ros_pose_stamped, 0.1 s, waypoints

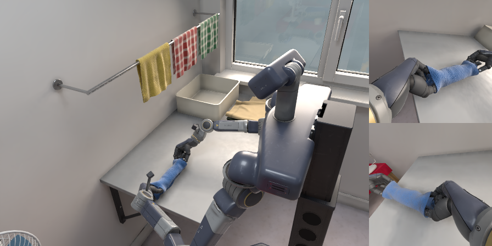R 530 -123 795, -19 76 -62, 98 12 -16, 13, tips 14 27 124, 15 66 125, 7 43 74, -10 40 66, -21 39 59. L 533 79 795, -21 -75 -62, -98 15 15, 13, tips 15 -27 125, 15 -66 125, 7 -43 74, -10 -40 65, -22 -40 57. Base. Camera -112 825 1808, 44 -70 -56, -87 -49 -7
right_pose: {position: {x: 0.5304, y: -0.1228, z: 0.7950}, orientation: {x: -0.621, y: -0.651, z: -0.231, w: 0.370}}
right_gripper: {position: 0.0128}
right_thumb: {thumb_x: 0.0145, thumb_y: 0.0268, thumb_z: 0.1242}
right_index: {index_x: 0.0150, index_y: 0.0662, index_z: 0.1253}
right_middle: {middle_x: 0.0065, middle_y: 0.0430, middle_z: 0.0735}
right_ring: {ring_x: -0.0099, ring_y: 0.0401, ring_z: 0.0656}
right_little: {little_x: -0.0212, little_y: 0.0388, little_z: 0.0591}
left_pose: {position: {x: 0.5332, y: 0.0793, z: 0.7946}, orientation: {x: 0.610, y: -0.663, z: 0.227, w: 0.370}}
left_gripper: {position: 0.0127}
left_thumb: {thumb_x: 0.0147, thumb_y: -0.0272, thumb_z: 0.1248}
left_index: {index_x: 0.0149, index_y: -0.0664, index_z: 0.1255}
left_middle: {middle_x: 0.0066, middle_y: -0.0433, middle_z: 0.0737}
left_ring: {ring_x: -0.0098, ring_y: -0.0401, ring_z: 0.0650}
left_little: {little_x: -0.0221, little_y: -0.0402, little_z: 0.0573}
base: {forward: 0.0000, left: 0.0000, turn_left: 0.000}

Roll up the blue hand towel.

right_pose: {position: {x: 0.5307, y: -0.1229, z: 0.7952}, orientation: {x: -0.621, y: -0.651, z: -0.232, w: 0.369}}
right_gripper: {position: 0.0133}
right_thumb: {thumb_x: 0.0141, thumb_y: 0.0254, thumb_z: 0.1243}
right_index: {index_x: 0.0146, index_y: 0.0668, index_z: 0.1256}
right_middle: {middle_x: 0.0067, middle_y: 0.0440, middle_z: 0.0741}
right_ring: {ring_x: -0.0099, ring_y: 0.0403, ring_z: 0.0658}
right_little: {little_x: -0.0209, little_y: 0.0389, little_z: 0.0592}
left_pose: {position: {x: 0.5331, y: 0.0792, z: 0.7947}, orientation: {x: 0.610, y: -0.663, z: 0.228, w: 0.370}}
left_gripper: {position: 0.0132}
left_thumb: {thumb_x: 0.0135, thumb_y: -0.0255, thumb_z: 0.1246}
left_index: {index_x: 0.0149, index_y: -0.0665, index_z: 0.1254}
left_middle: {middle_x: 0.0066, middle_y: -0.0434, middle_z: 0.0740}
left_ring: {ring_x: -0.0098, ring_y: -0.0400, ring_z: 0.0662}
left_little: {little_x: -0.0220, little_y: -0.0403, little_z: 0.0576}
base: {forward: 0.0001, left: 0.0004, turn_left: 0.000}
